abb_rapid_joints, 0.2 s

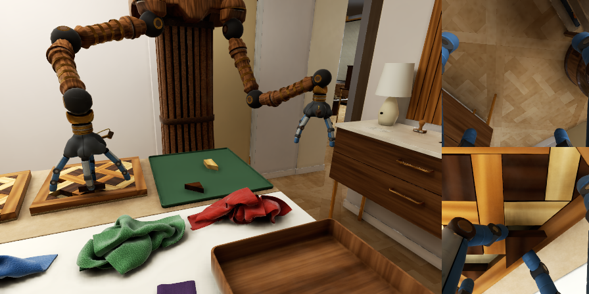R joints 68 79 -116 75 85 -62 15, 647 -602 64, 0 0 -100, 100 -6 0, 36, tips 0 -28 178, 116 0 177, 0 28 178, -116 0 176. L joints 10 25 6 91 -3 -115 74, 680 392 117, 0 0 -100, 0 -100 0, 195, tips 0 110 179, 110 0 179, 0 -110 179, -110 0 179. Torso joints 464. Base. Camera 1557 -540 466, -85 41 -32, 43 90 1
T_ROB_R: MoveAbsJ [68.0,78.6,-115.9,75.2,84.6,-62.2,14.5], vmax, fine, tool0;
T_ROB_R: g_MoveTo 36.2;
T_ROB_R: Set_thumb [0.0,-27.6,177.8];
T_ROB_R: Set_index [116.1,-0.2,177.2];
T_ROB_R: Set_middle [-0.3,28.2,177.7];
T_ROB_R: Set_ring [-116.0,0.0,176.4];
T_ROB_L: MoveAbsJ [10.2,24.7,5.6,90.9,-2.5,-115.3,73.6], vmax, fine, tool0;
T_ROB_L: g_MoveTo 195.4;
T_ROB_L: Set_thumb [0.0,109.7,178.8];
T_ROB_L: Set_index [109.7,0.0,178.8];
T_ROB_L: Set_middle [0.0,-109.8,178.8];
T_ROB_L: Set_ring [-109.8,0.0,178.8];
Set_torso [463.8];
Set_base [0.0,0.0,0.0];

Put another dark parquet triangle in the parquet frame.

T_ROB_R: MoveAbsJ [72.1,78.4,-116.5,80.6,79.7,-56.9,17.7], vmax, fine, tool0;
T_ROB_R: g_MoveTo 21.4;
T_ROB_R: Set_thumb [0.0,-17.0,172.9];
T_ROB_R: Set_index [115.7,-0.2,177.4];
T_ROB_R: Set_middle [-0.2,12.9,170.3];
T_ROB_R: Set_ring [-116.0,0.0,176.3];
T_ROB_L: MoveAbsJ [10.2,24.6,5.6,91.1,-2.5,-115.4,73.6], vmax, fine, tool0;
